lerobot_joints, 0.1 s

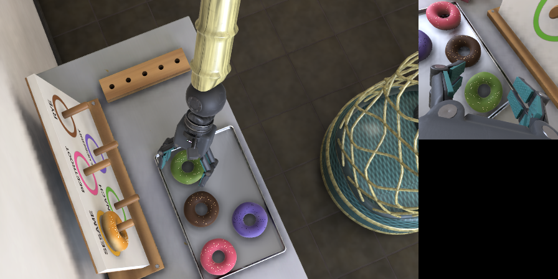R joints 112 20 29 101 46 7 -106, 808 -51 57, 38 42 -83, 73 -68 -1, 95. Torso joints 772. Camera 843 234 1428, -8 -24 -97, -95 32 0
{"j1.pos": 112.1, "j2.pos": 20.2, "j3.pos": 29.1, "j4.pos": 101.2, "j5.pos": 45.9, "j6.pos": 7.1, "j7.pos": -105.9, "grip.pos": 85, "t1.pos": 772.0}

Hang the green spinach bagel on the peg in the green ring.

{"j1.pos": 109.4, "j2.pos": 21.1, "j3.pos": 30.6, "j4.pos": 100.3, "j5.pos": 44.0, "j6.pos": 8.4, "j7.pos": -105.9, "grip.pos": 85, "t1.pos": 772.1}
